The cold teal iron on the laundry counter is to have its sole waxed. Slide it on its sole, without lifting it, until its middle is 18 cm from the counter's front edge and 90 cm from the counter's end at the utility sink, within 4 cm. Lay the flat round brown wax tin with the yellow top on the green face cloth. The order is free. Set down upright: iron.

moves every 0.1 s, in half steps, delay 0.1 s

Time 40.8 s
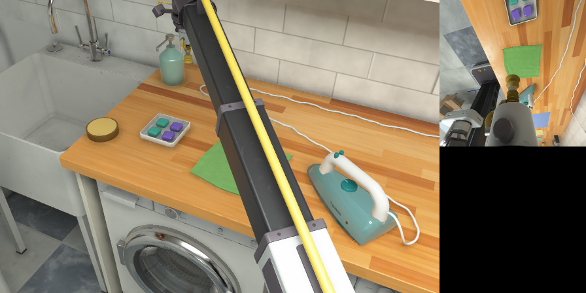C540 R484640492500600500543500590040e491599469

hold
R488508504
R470522511500502500500
R445538520500508500500
R429548527502516502500
R419556533502520502500
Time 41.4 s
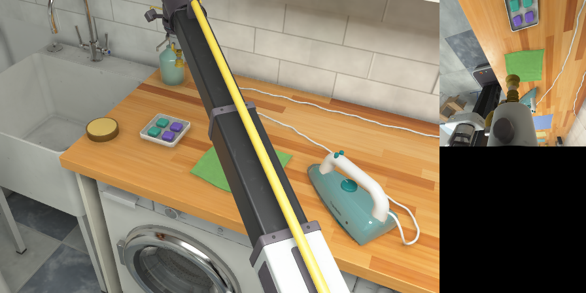C540 R476645495500600500546500589040e486603471

R413560534502524502500
R411560534502526502500
R409562534502526502500
R411562534502524502500
R409564534502524502500
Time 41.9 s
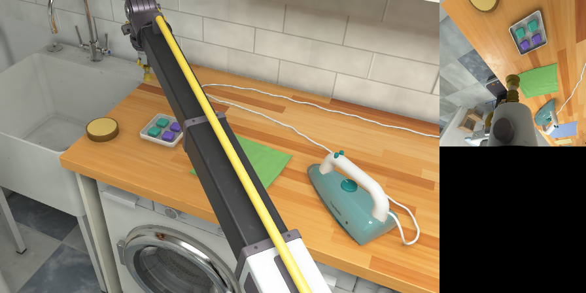C540 R454661503499600502564499576040e466616479

R411562534502524502500
R411564534502526502500
R413566532502526502500
R417572531500526502500
R425576529502522502500
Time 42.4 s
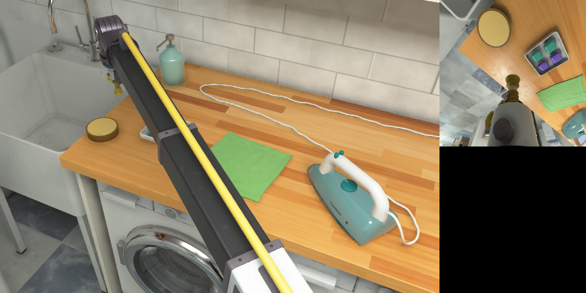C540 R433676511498600503579500562040e445631487

R433584527502520502500
R445586520502514502500
R459584514
R478572509500502500500
R490560506
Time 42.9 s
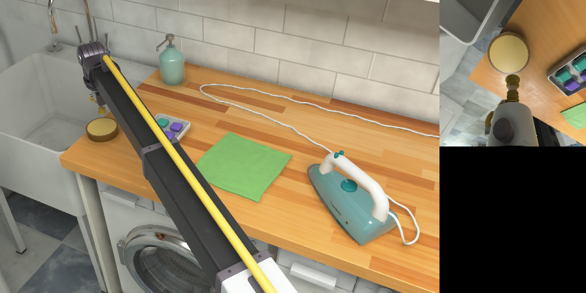C540 R416699517497600505587500550040e430650493

R496542500
R498528500
R500514500
hold
hold
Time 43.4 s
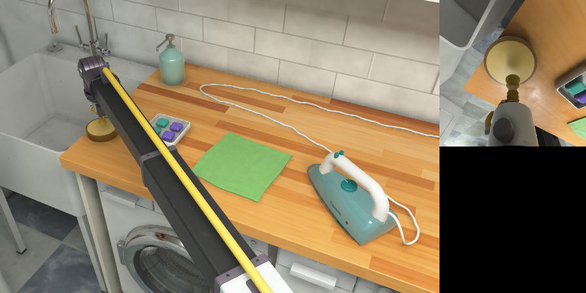C540 R415707518497600505587500549040e429660494

hold
hold
R498510500500500500460
R498520500
R498524502
R498520502
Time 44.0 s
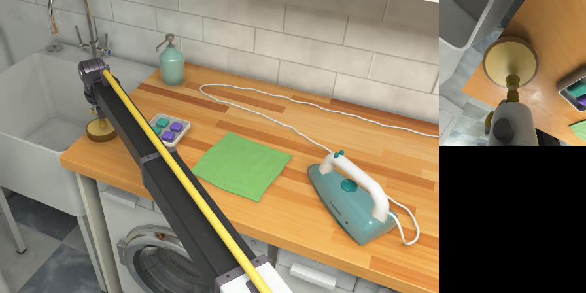C540 R415709518497600505587500549000e429661494

R498514502
R498510500
R500506500
hold
hold
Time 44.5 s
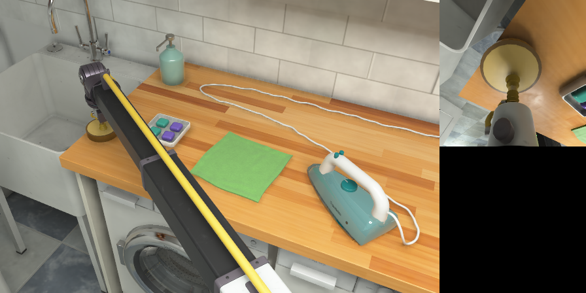C540 R415713518497600505587500549000e428665494

hold
hold
R500504500
R500506500
R500506500
R500506500
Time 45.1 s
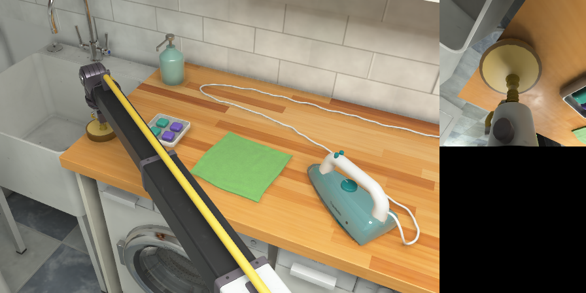C540 R415713518497600505587500549000e428665494

R500500500
hold
hold
hold
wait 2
R502476498
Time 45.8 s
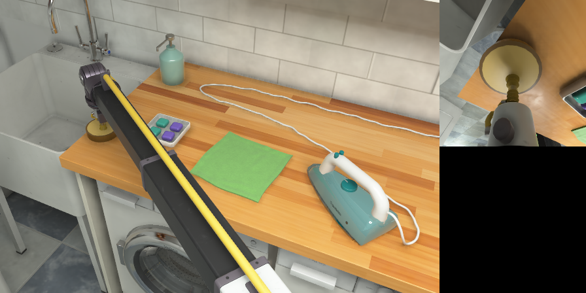C540 R415713518498600504587500549000e428665494

R508452496
R528432489500502500500
R551430480
R575442471500506500500
R594462464500510500500
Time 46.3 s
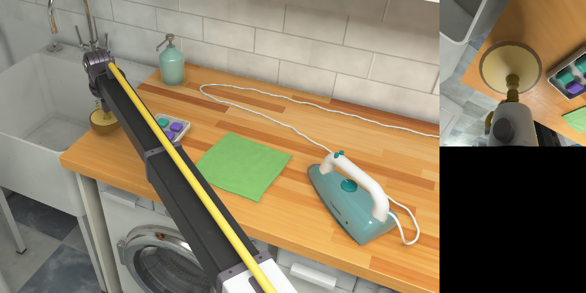C540 R422701515498600504587500548000e433655492

R600482462500512500500
R604492462500512500500
R604498460500512500500
R604500460500512500500
R604500460500512500500
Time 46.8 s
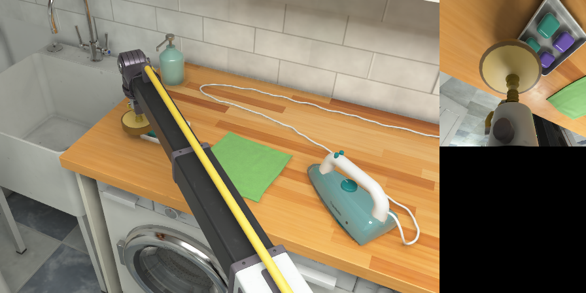C540 R448697506498600505592500539000e457650482

R604500460500512500500
R604498460500512500500
R604498460500512500500
R606498460500512500500
R606500460500512500500
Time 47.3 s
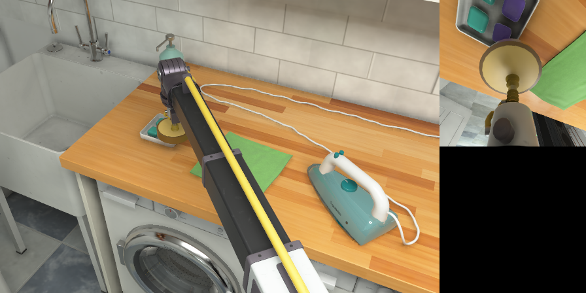C540 R475697496498600505596501529000e482651471

R604500460500512498500
R604500460500512498500
R602500462500510500500
R602504462500510500500
R596512464500508500500
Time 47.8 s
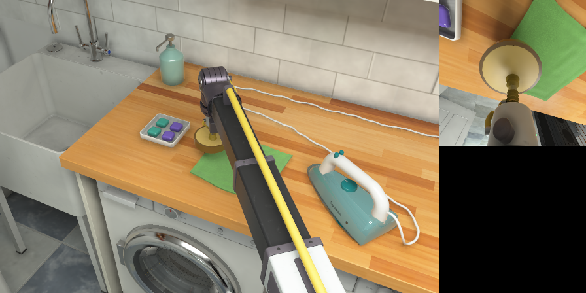C540 R502698486499600505598500519000e506651460

R583524467
R561534476
R541540486
R520538493
R510530496
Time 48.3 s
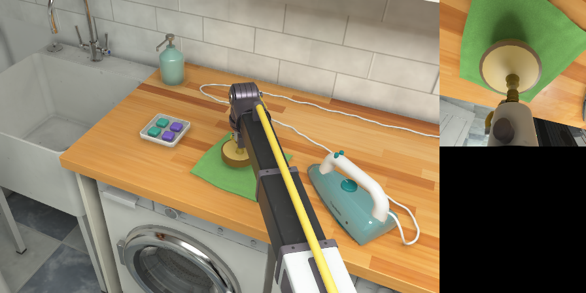C540 R519706480499600505599500516000e523657453

R502516498
R500504500502502500500
hold
hold
R500510500
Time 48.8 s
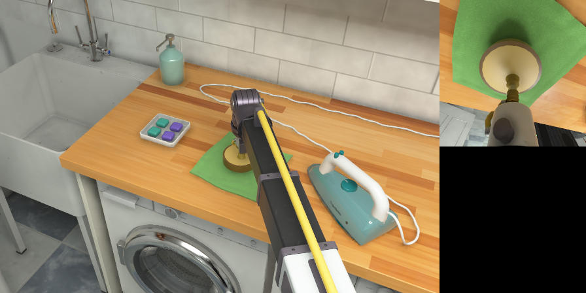C540 R519709479499600506599500516000e524661452

R500518500
R500520500
R500514500
hold
R500504500500500500530
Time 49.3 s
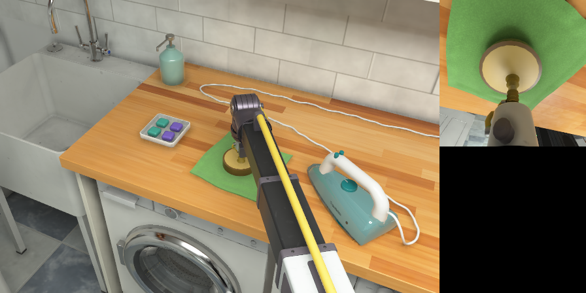C540 R519712479499600506599500516000e524664452

hold
hold
hold
hold
hold
hold
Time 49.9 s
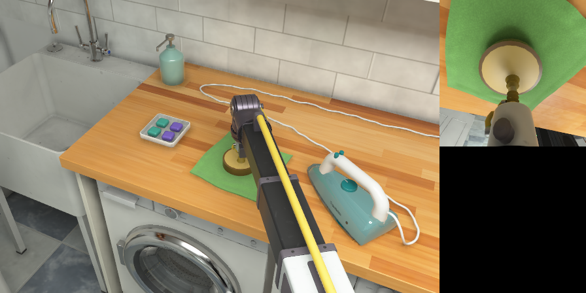C540 R519713480499600505599500516040e524665452

hold
R502478498
R506454492500498496500
R517442481501496486500
R525444469503496476500
R534456461505496468500
R538468456505494464500
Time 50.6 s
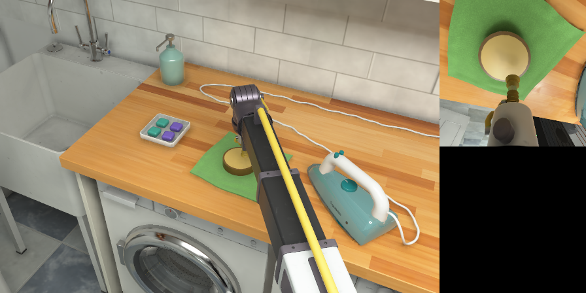C540 R523703476507600506598492518040e523656448

R538480454504494462500
R540486454504494462500
R542490454506494462500
R542492454506494462500
R542496454506494462500
